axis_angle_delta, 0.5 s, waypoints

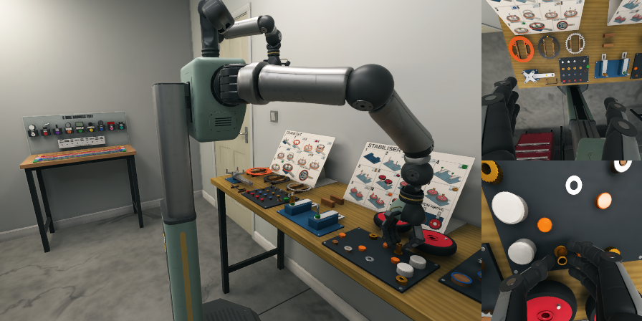R 499 -481 37, -1 8 -100, -15 99 8, 18, tips 0 -19 144, 23 17 146, 0 17 147, -23 17 146. L 431 224 529, 0 0 -100, 0 -100 0, 126, tips 0 76 145, 23 -74 147, 0 -74 147, -23 -74 147. Base. Camera -208 -980 495, 34 91 -24, 93 -36 -3

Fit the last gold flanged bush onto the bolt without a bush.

right position: -0.1 0.0 -0.6; rotation: -0.03 -0.96 0.29 0.1; gripper: 1.0; thumb: 0.0 0.3 0.0; index: 0.0 -0.2 0.0; middle: 0.0 -0.4 -0.1; ring: 0.0 -0.2 0.0
left position: 0.0 0.0 0.0; rotation: -0.70 -0.71 0.00 0.1
base: 0.0 0.0 0.0
